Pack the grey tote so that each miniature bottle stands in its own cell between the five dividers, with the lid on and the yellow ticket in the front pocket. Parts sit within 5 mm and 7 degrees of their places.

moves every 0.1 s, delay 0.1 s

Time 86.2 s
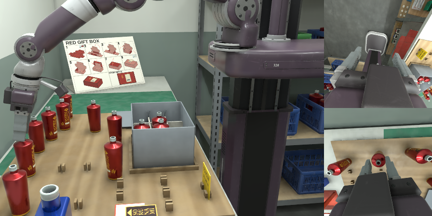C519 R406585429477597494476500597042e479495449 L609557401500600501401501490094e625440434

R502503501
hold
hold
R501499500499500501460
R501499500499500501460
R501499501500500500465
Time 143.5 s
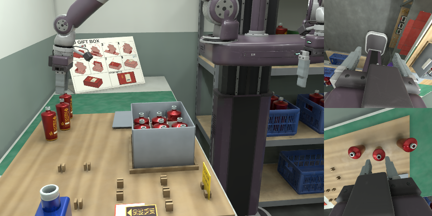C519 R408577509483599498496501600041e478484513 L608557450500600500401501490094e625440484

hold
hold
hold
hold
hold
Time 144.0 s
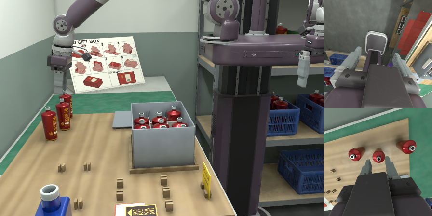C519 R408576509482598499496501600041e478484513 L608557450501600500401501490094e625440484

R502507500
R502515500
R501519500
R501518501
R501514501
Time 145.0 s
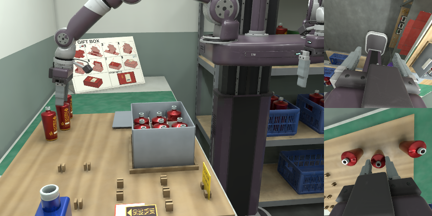C519 R408587509482598499496501600041e476491513 L608557450500600500401501490094e625440484

R501498501500500500460
R501499501500500500469
hold
hold
R502498500
R502496500
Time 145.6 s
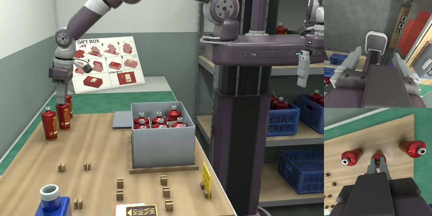C519 R408587509482598499496501600014e476491513 L608557450500600500401501490094e625440484

R502486500
R505473499500499500500
R512460497
R521453493500498500500
R531455490500497500500
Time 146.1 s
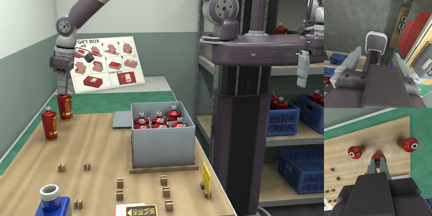C519 R413572507481598498495500600014e481477512 L608557450501600501401501490094e625440484

R538461487500496499500
R544468484500496499500
R547474483500495499500
R549480482500494498500
R551484482500493498500
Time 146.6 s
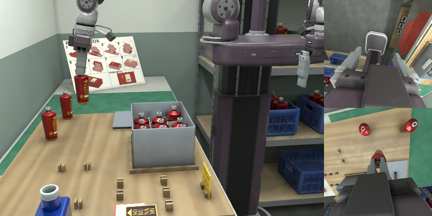C519 R435557499481598497486500599014e499456509 L608557450501600501401501490094e625440484

R552487481500493499500
R553489481499492499500
R553491481499491499500
R553493481500490499500
R553495481500489499500
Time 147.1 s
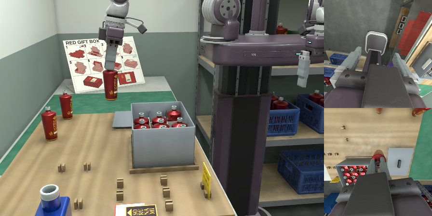C519 R462552489482598495471500596014e518444506 L608557450501600501401501490094e625440484

R552497481500488499500e528486497 Le500500500
R544498484500489499500e518486497 Le500500500
R533498489500491499500e511489497
R518499494499495498500e505494499
Re501498500
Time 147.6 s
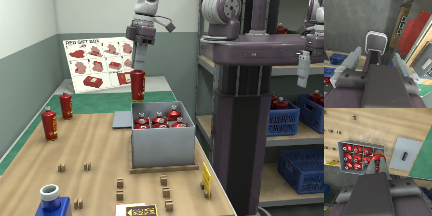C519 R481551482483598492456500590014e527439505 L608557450501600501401501490094e624440484

hold
hold
R502499501
hold
hold
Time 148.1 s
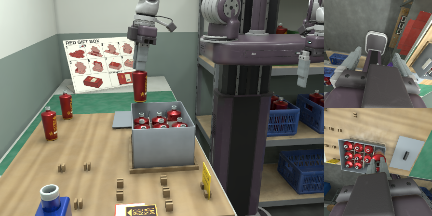C519 R481551482485598491456501590014e528439505 L608557450500600501401501490094e624440484

hold
R501509501
R500521501
R500533501500500501500
R501541500
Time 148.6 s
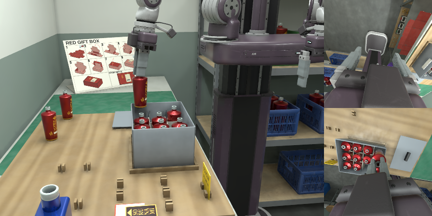C519 R481557482485598491456501590014e524441504 L608557450500600500401500490094e624440484

R502545500
R502543501
R502538501e482532491 Le500500501
R502531501e493530497 Le500501502
R502522501e499523500 Le501501501
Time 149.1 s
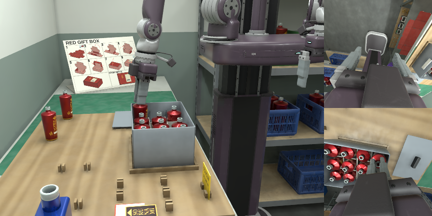C519 R481582481484598492456500590014e510459496 L608557450500600500401501490094e624440484

R502514501e499516500
R501506501
hold
hold
hold
hold
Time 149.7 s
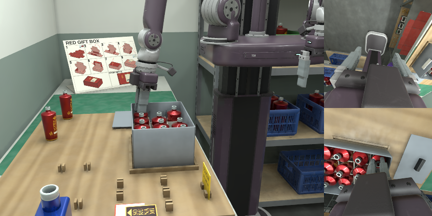C519 R481586481484598492456500590014e510463496 L608557450500600501401501490094e625441485

hold
hold
R500498501
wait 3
R500499501500500500515
R500499501500500500507
R501499501
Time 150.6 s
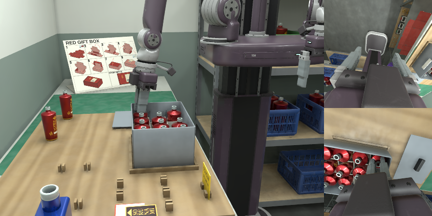C519 R481586482484598492456500590021e510463497 L608557450500600501401501490094e625441485

hold
R501493501e500494501
R500481501e499482500 Le498498498
R487476501500502500500e491479500 Le499499500
R467482503500506500500e480487502 Le501501501
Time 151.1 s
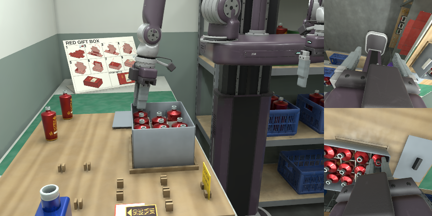C519 R480581482484598492456500590021e510460497 L608557450501600501401501490094e624440484

R451489505499508501521e475500504
R445494506499508502500
R444496506500507502500
R445497505500506502500
R445497505500506502500
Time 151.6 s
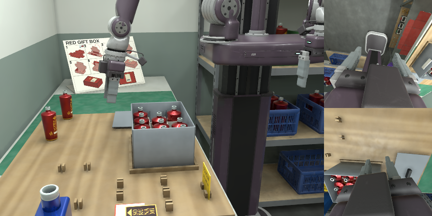C519 R454577483482598493468501595042e499459499 L608557450500600500401501490094e624440484

R445498505500506502500
R444499505500505503500
R444499505499504503500
R445499505499504502500
R444498505500504503500
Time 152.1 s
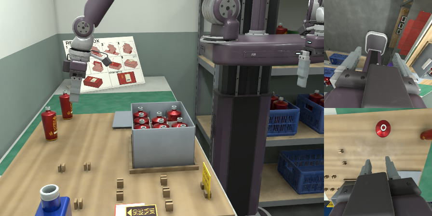C519 R421576486479598494478501597042e484473501 L608557450500600500401500490094e625440484

R450498504500503503500
R460499504500503502500
R474499503500502502500
R488499501
hold
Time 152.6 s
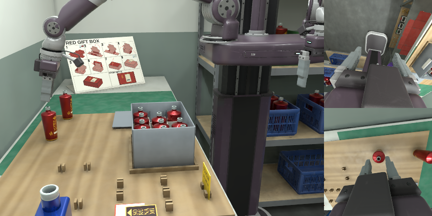C519 R403576487477597495482501598042e476486502 L608557450500600500401501490094e625440484

hold
hold
R501499501
hold
hold
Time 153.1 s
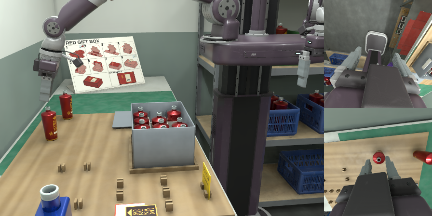C519 R403576487476597495481500598042e477486502 L608557450500600501401501490094e625440484

hold
R502507501
R502516501
R501520501
R500518500
R501514500
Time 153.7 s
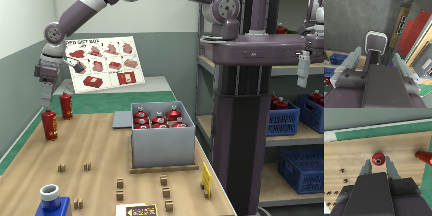C519 R403583487476597495481500598042e475492502 L608557450500600501401501490094e625440484

R502509501
R502504501
hold
hold
R501498501500500500460
